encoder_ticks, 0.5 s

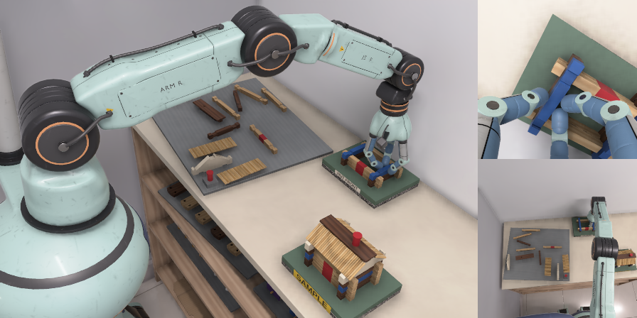R joints 11 66 45 -4 63 -98, 665 -159 66, 0 -9 -100, 2 100 -9, 13, tips 0 -20 147, 8 9 144, -9 9 144. Torso joints 306. Base. Camera -150 -731 828, 44 65 -63, 83 -56 0
2177,2799,2559,1998,2762,929,13,0,-20,147,8,9,144,-9,9,144,306,0,0,2048

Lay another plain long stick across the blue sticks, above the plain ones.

2112,2715,2658,1995,2745,1071,22,0,-20,147,16,10,146,-16,10,147,306,0,0,2048
